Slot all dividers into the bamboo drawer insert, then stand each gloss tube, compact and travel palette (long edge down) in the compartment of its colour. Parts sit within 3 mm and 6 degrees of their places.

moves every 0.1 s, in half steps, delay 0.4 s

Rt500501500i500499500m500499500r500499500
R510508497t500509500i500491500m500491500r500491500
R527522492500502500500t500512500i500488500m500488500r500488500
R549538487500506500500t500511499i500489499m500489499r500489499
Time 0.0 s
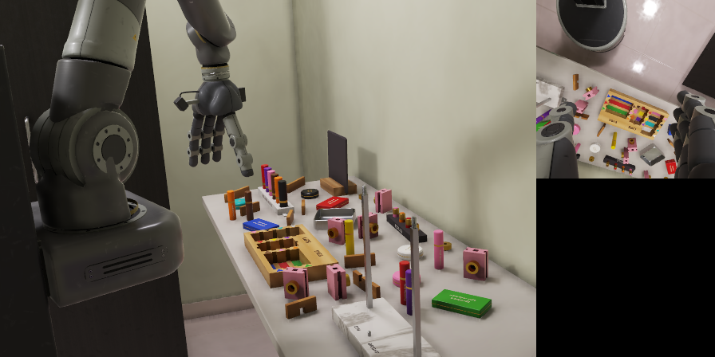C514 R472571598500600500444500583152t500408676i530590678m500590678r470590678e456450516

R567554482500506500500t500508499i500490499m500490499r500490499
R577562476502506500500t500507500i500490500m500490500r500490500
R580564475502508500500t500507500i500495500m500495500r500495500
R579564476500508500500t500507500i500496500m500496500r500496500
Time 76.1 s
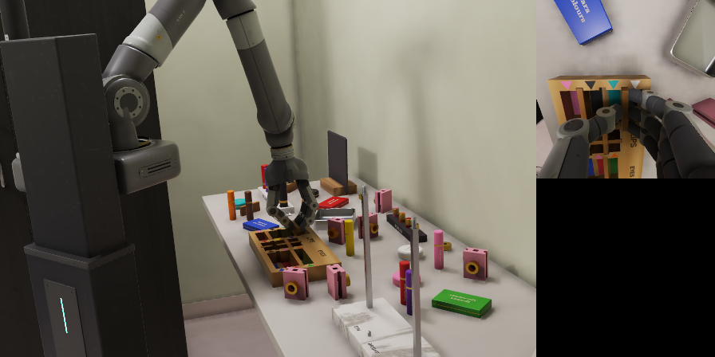C514 R508629658509600499598491516004t500485675i530511678m500512678r470514678e469467656

Rt500499500i500501500m500501500r500501500
Rt500498500i500502500m500502500r500502500
Rt500497500i500503500m500503500r500503500
Rr500503500
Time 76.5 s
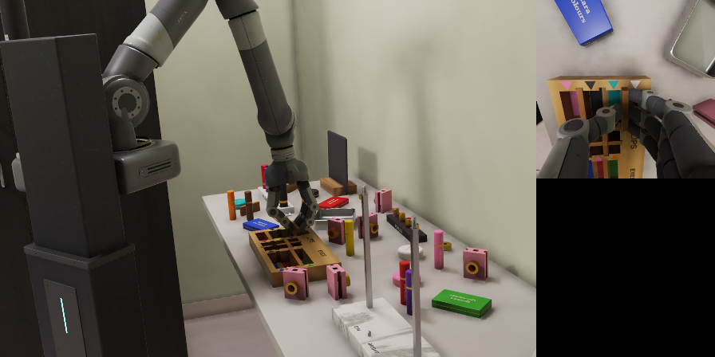C514 R508629658509600501598491516004t500485675i530511678m500512678r470514678e470467655

Rt500498500i500502500m500502500
Rt500499500i500504500m500503500r500500501
Rm500502500
hold
Ri500501500
hold
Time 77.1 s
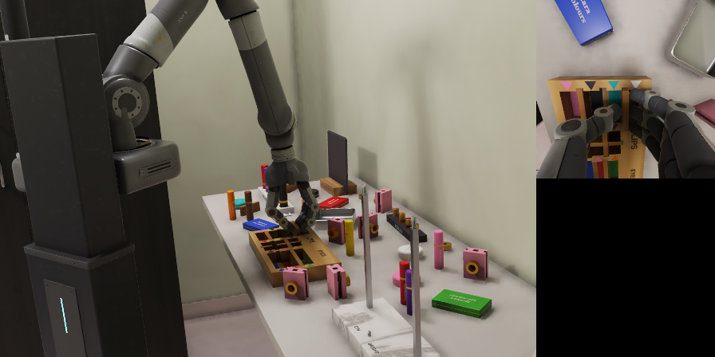C514 R508630658509600501598491516011t500481676i530515678m500516678r470518678e470467654

Rr500501500
R500496500
R500486500
R500476500
R500472500
R500474500500500502500
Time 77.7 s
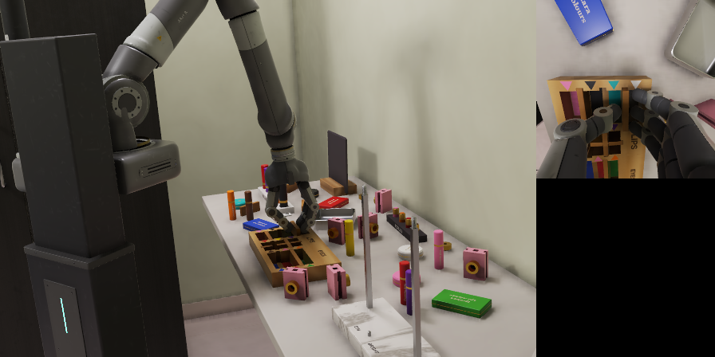C514 R508630658509600501598491516014t500481676i530518678m500518678r470517679e470467654

R496486500500498506500
R492498498499496512500e499504512
R490502497497496518500
R486504499497496520500
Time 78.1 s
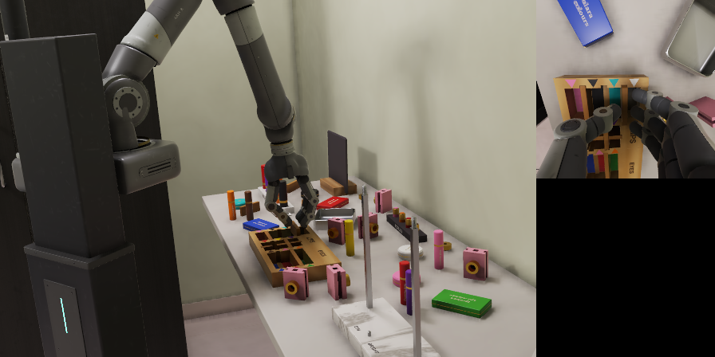C514 R508625658509600501598491516014t500481676i530518678m500518678r470518679e466464654

R488510497497496516500
R492518496497496512500
R498524500
R498528500t500499500
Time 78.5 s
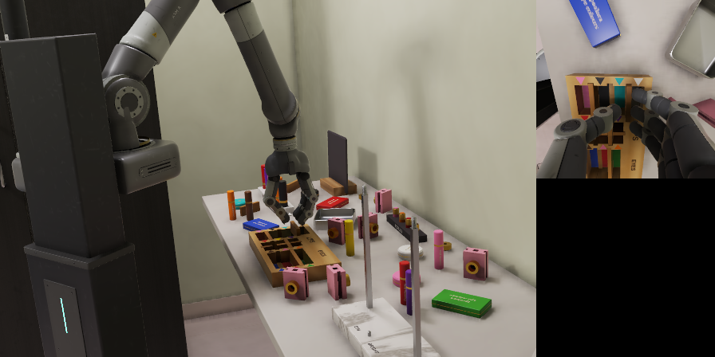C514 R506623658500600500598500518014t500481676i530518678m500518678r470518679e465464657

R498526500
R498522500
hold
Rr500502500
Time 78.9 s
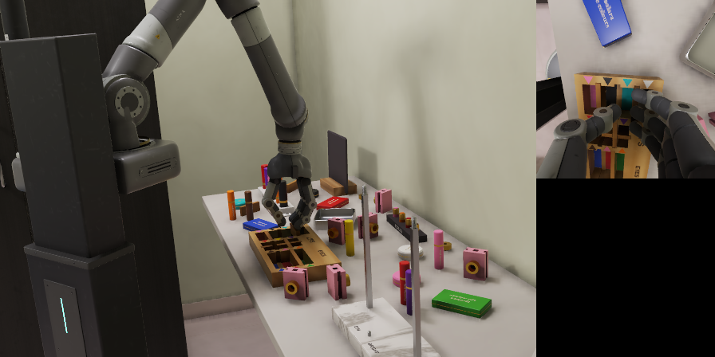C514 R504627657491600498598509520013t500481676i530518678m500518678r470518678e468468659

Ri500502501m500502501
Rr500502501
R496504500t500497500i500506501m500506501r500506501
R496486502i500507501m500507501r500507501
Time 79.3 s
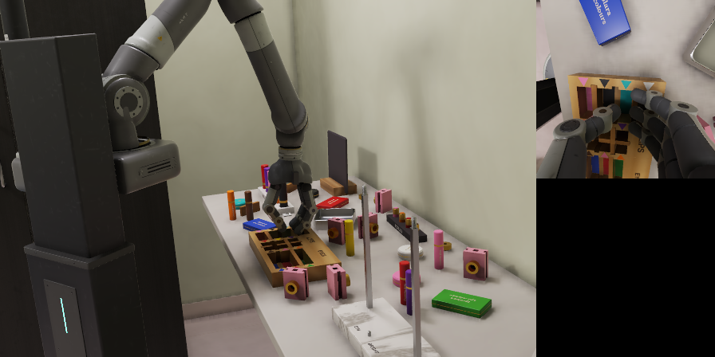C514 R504630657492600498598508521013t500480676i530516678m500516677r470516677e470470660

R496470508500494502500i500507501m500507501r500507501
R491464526500480500500i500502500m500502500r500502500
R486472541500470498500i500499500m500499500r500499500
R483480547500466498500r500498500
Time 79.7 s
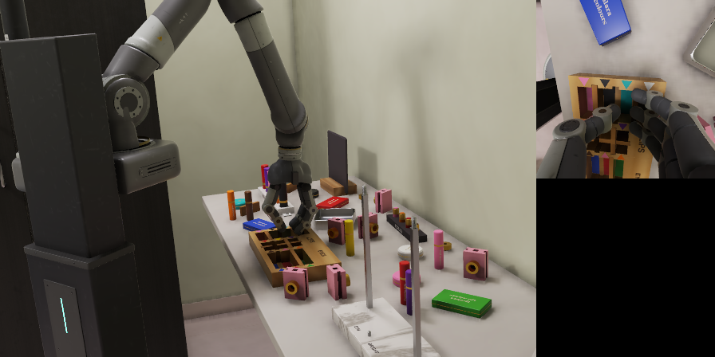C514 R504630657492600499598508520014t500480676i530517678m500517678r470517677e470470659

R483484547502464498500
R481488547502464498500
R481488547502464498500
R483486547502464498500
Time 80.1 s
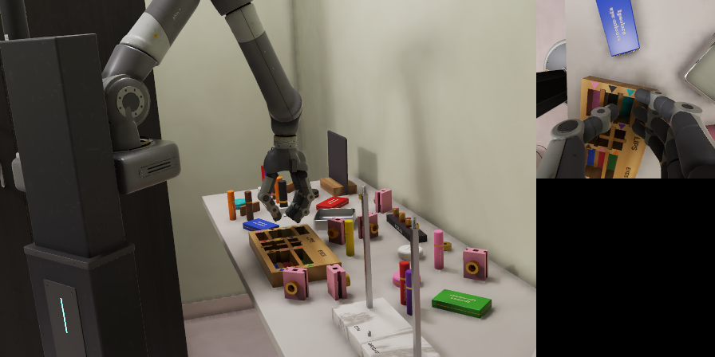C514 R502623662492600498594508533022t500477676i530523678m500523678r470523678e464466660

R483486547502464498500
R483488547502466498500
R481488547502466498500
R481486547502464498500
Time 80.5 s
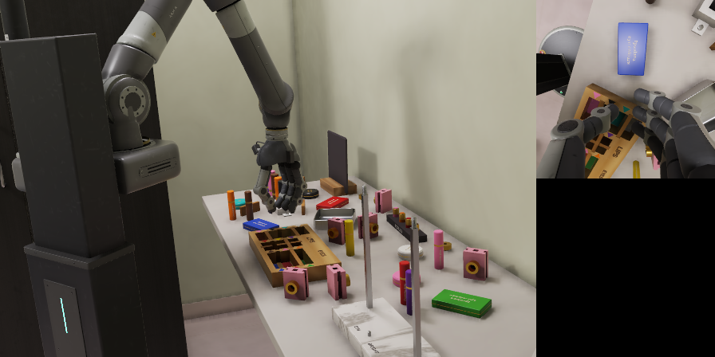C514 R498620674495600497579506561021t500477676i530521678m500521678r470521678e458463662

R483486547504464498500
R483488547504464498500
R483488547502464498500
R481486547502466500500
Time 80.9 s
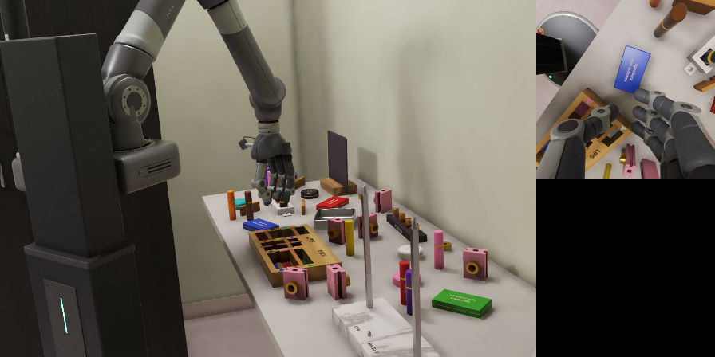C514 R494617685497600498559504580021t500477676i530521678m500521678r470521678e453461664

R481486547504466500500
R483488545504464500500
R483488545502464500500
R483486547502464500500
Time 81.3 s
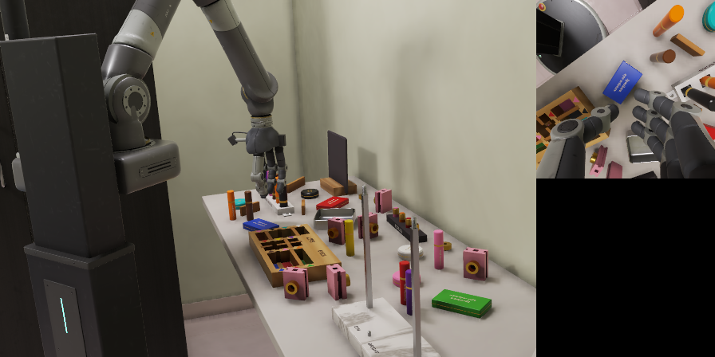C514 R490614696499600499534501594021t500477676i530521678m500521678r470521678e450460665

R483486547504464500500
R483488547504466500500
R481488545504466500500
R483486547504464500500
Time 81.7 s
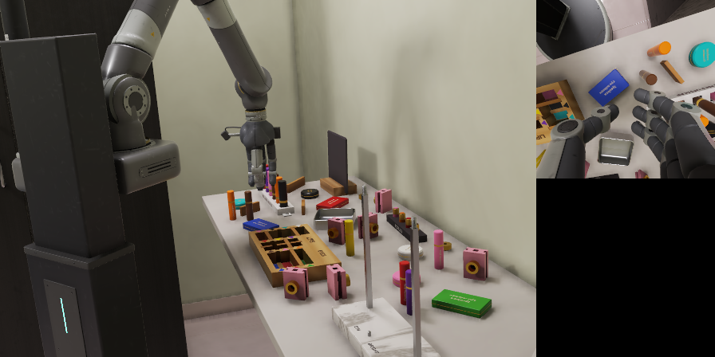C514 R487611705499600501511499599021t500477676i530521678m500521678r470521678e448460665

R483486545504464500500
R483490545502464500500
R483494547502466502500
R483506547504466502500
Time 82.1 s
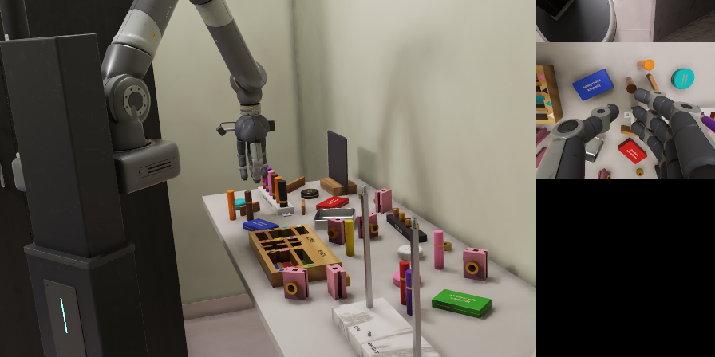C514 R482608717499600503479496598021t500477676i530521678m500521678r470521678e448460666

R486522541504468502500
R488546535502472502500
R490566529502478500500
R491576522502484500500e518548543
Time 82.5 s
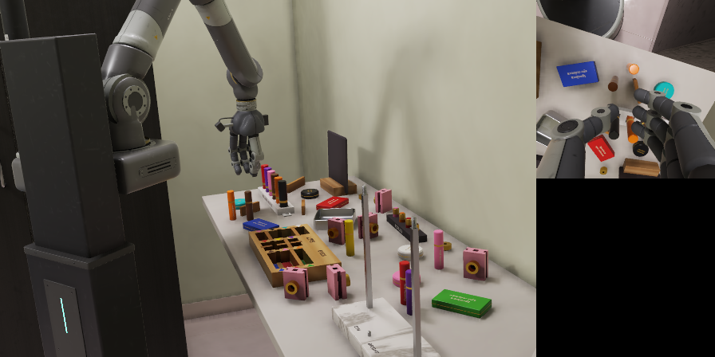C514 R478606727497600504453494588021t500477676i530521678m500521678r470521678e449461668

R495572512502492500500
R498560504
R498544502
R500522500
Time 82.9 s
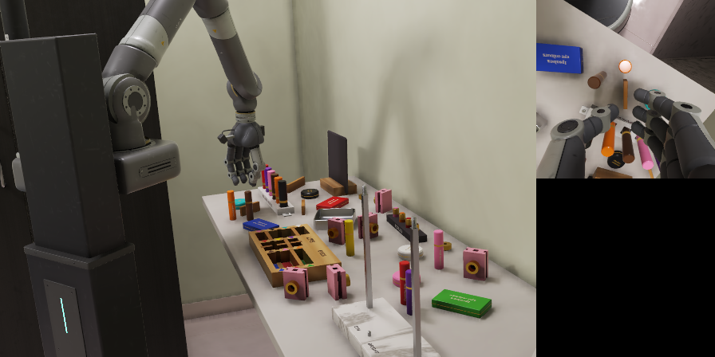C514 R476618735495600505437493577021t500477676i530521678m500521678r470521678e454469675

R500506500
hold
R500500500500498500500
hold
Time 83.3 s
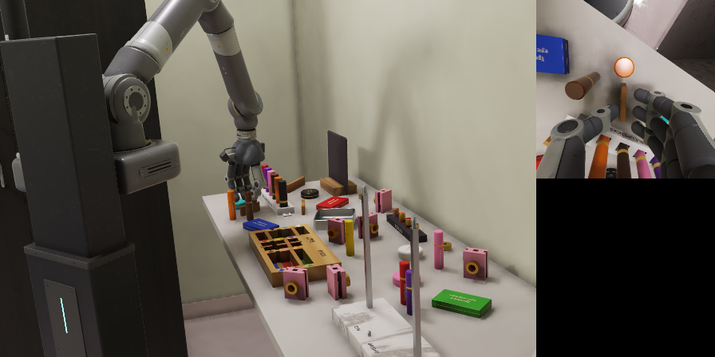C514 R475630736494600505435493576021t500477676i530521678m500521678r470521678e457478682

hold
R500510496
R500520496502500498500
R500526496
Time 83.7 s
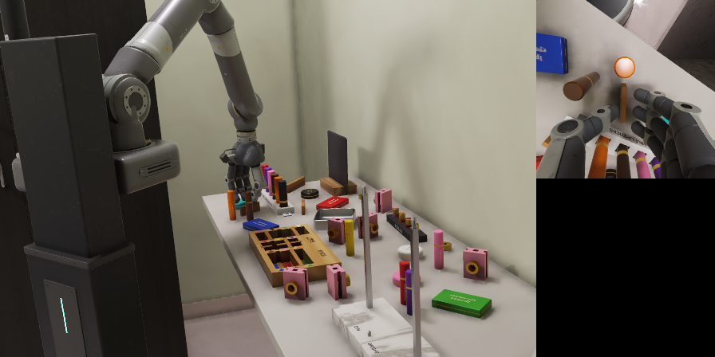C514 R475630736495600505434493575021t500477676i530521678m500521678r470521678e457479682

R500522498
R500512500
hold
R500500500
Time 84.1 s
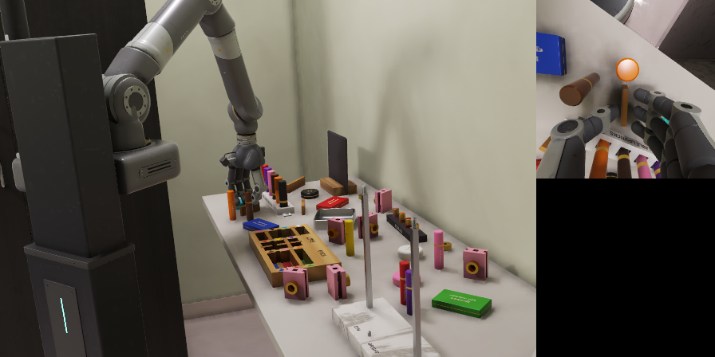C514 R475633736495600506434492575021t500477676i530521678m500521678r470521678e458480683

Rt500504500i500495500m500495500r500496500
Ri500494500r500495500
Rt500505500m500494500r500495500
Rt500505500i500494500m500494500r500495500
Rt500504500i500494500m500494500r500495500
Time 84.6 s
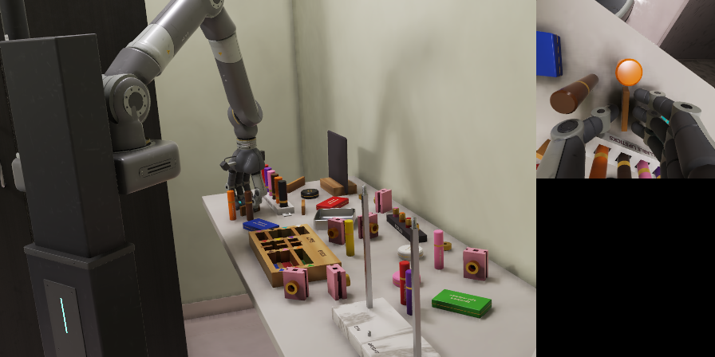C514 R475635735495600506434492575021t500477676i530521678m500521678r470521678e459482684

Rt500504500i500494500m500494500r500495500
Rt500499500i500494500m500499500r500495500
Rt500503499i500497499m500497499r500498499
Rt500511495i500495497m500494497r500495497
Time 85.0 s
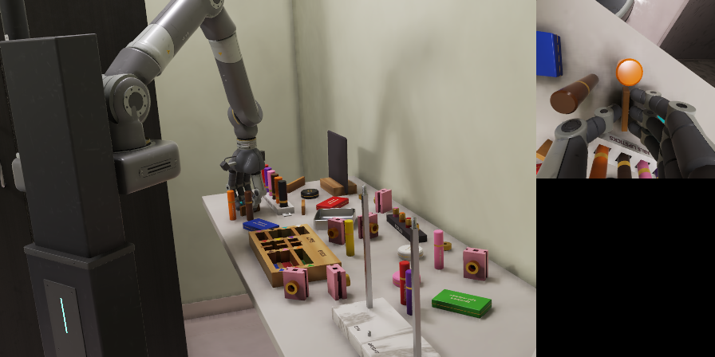C514 R475635735495600506434492575009t500482676i530515679m500515678r470516678e459482684

Rt500519492i500492496m500491496r500493496
Rt500520491i500491496m500490496r500491496
Ri500491496
hold
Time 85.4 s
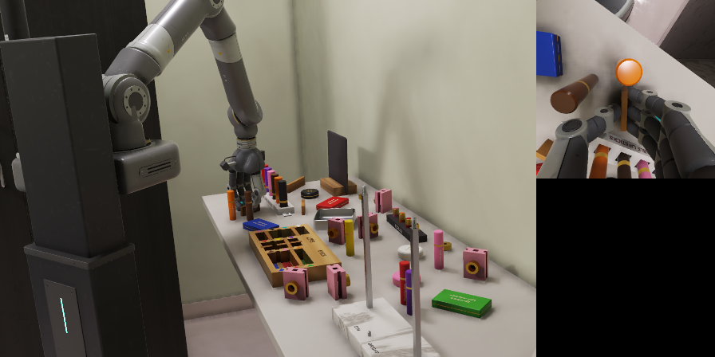C514 R475635735495600506434492575007t500482676i530511679m500512679r470513678e459482684

hold
R500480500
R500456498
R502428494500496500500
R503412486498494500500
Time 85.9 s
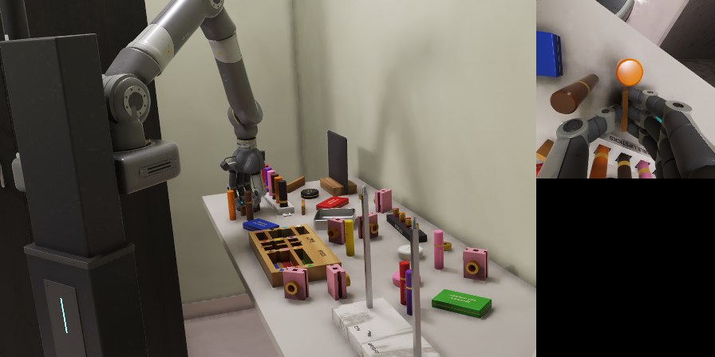C514 R475635735495600506434492575004t500484675i530511678m500512678r470513678e459482684

R508406472498490500500
R513412455500484500500
R520430435500476502500
R525450419498468502500
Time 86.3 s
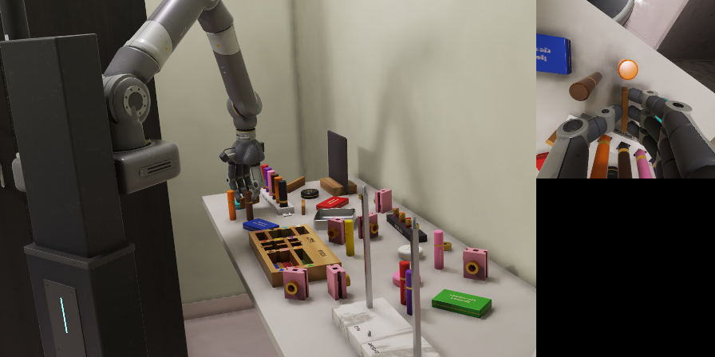C514 R475626735496600506433492574004t500484675i530511678m500512678r470513678e457476679

R527474411498466500500
R527496409498464500500
R529512408498464502500
R529520408498466502500
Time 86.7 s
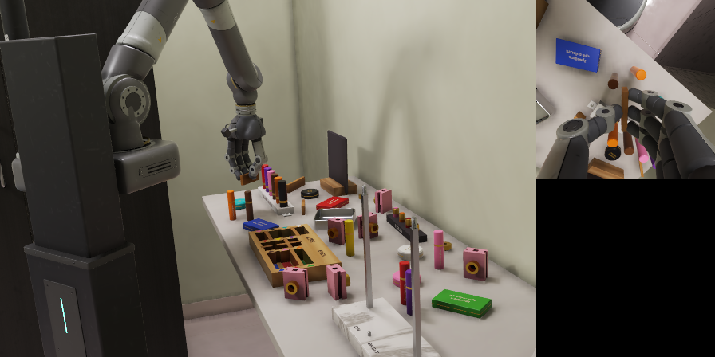C514 R477609727495600506427493567004t500484675i530511678m500512678r470513678e454462665

R529524408498466500500
R527526407500464500500
R527528407500464500500
R529528408498466500500
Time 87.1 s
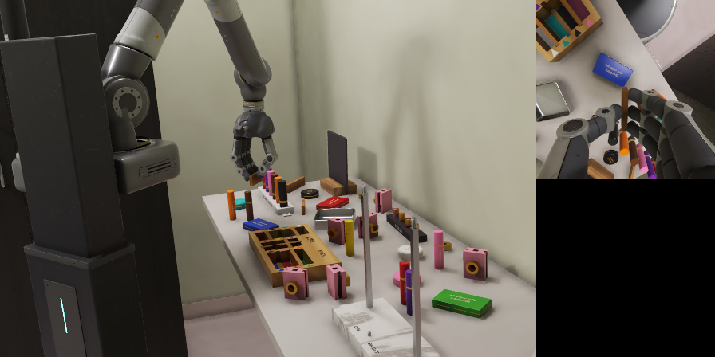C514 R483605708494600504411493545004t500484675i530511678m500512678r470513678e457457652

R527526407498466500500e522506465
R527526409500464498500
R527530411500466498500
R525534419498470500500
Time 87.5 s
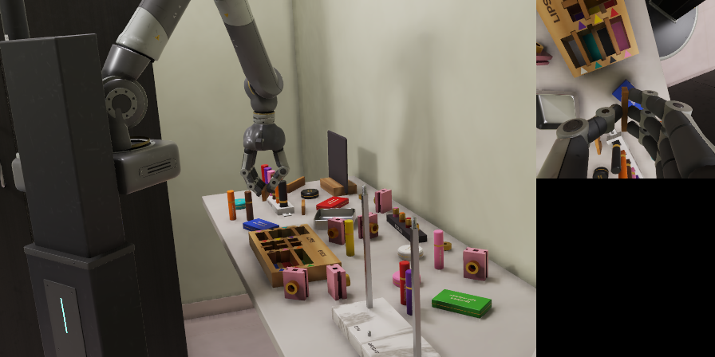C514 R490611684493600502402493516004t500484675i530511678m500512678r470513678e464458642

R515538447498480500500
R507538478
R500524496498498498500
R500506500
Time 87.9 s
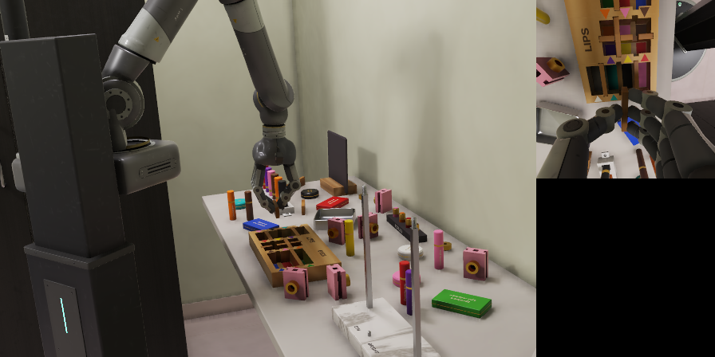C514 R496616666493600500401493492004t500484675i530511678m500512678r470513678e470460632

R500498500500500500500
hold
hold
R500480500
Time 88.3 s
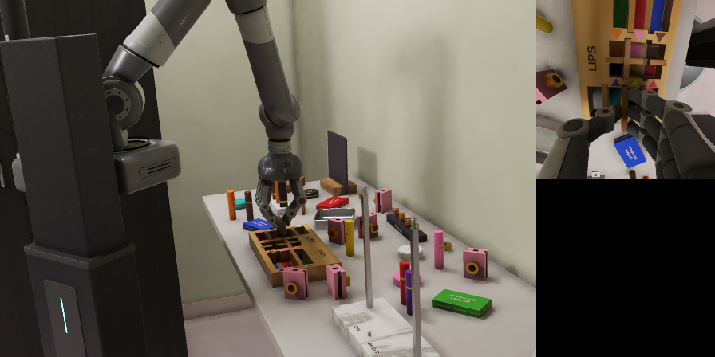C514 R499625656493600498402493480004t500484675i530511678m500512678r470513678e476464631

R504462496496504498500
R517464481488512497500
R532478468480518497500
R540488462476522497500
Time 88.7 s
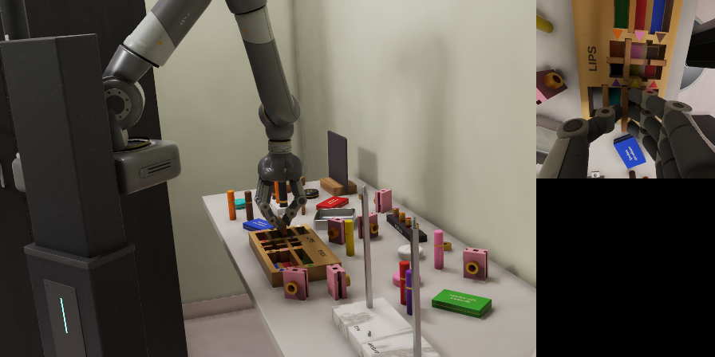C514 R499625656493600498402493479004t500484675i530511678m500512678r470513678e476464631

R540494460474524497500
R540498458474524497500
R542500458472524498500
R542504458472524500500
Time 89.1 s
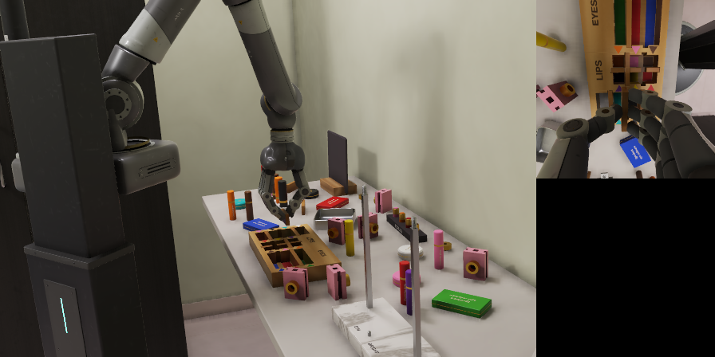C514 R502618652495599491401494488004t500484675i530511678m500512678r470513678e471461632

R538510462476520501500
R525522475484512499500
R513532489492506500500
R502524498496502500500
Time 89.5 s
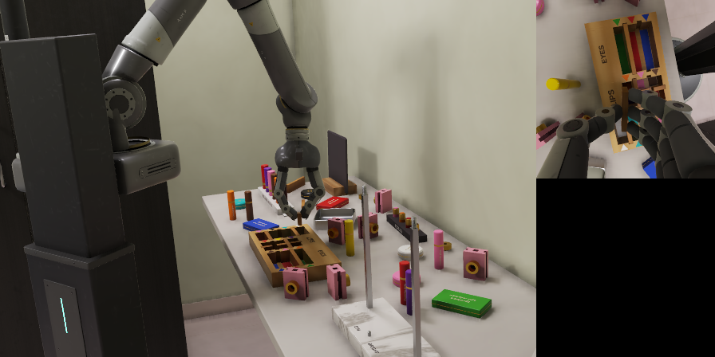C514 R512617642493596473400495508004t500484675i530511678m500512678r470513678e473464640

hold
hold
hold
R502508500
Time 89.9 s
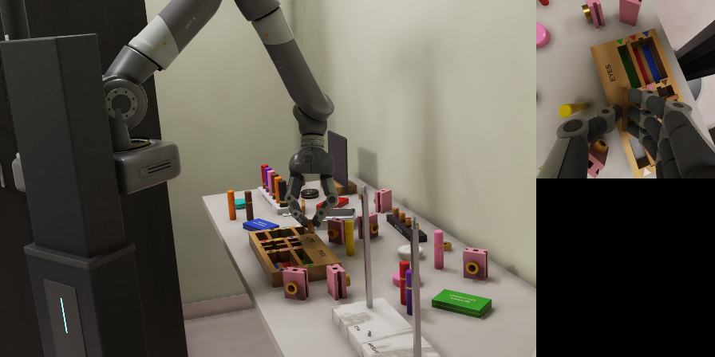C514 R517620636489592462402496519004t500484675i530511678m500512678r470513678e480472645

R502516500502498502500
R500516498
R500514500
hold
